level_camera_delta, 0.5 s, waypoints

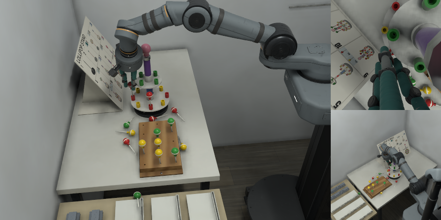R -177 778 1132, -10 94 32, 99 7 9, 24. Base. Camera 906, -3 63 78, 100 4 0

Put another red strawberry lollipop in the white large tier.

R500504500500500500492 B500500500
